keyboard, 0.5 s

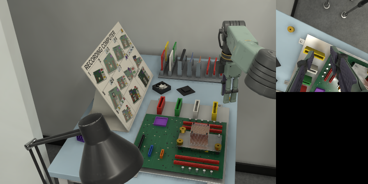R 288 696 1043, 0 100 -1, 18 -1 -98, 40. Base. Camera 809, -3 54 84, 100 5 0

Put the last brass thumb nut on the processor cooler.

> d32 f47 w95 q15
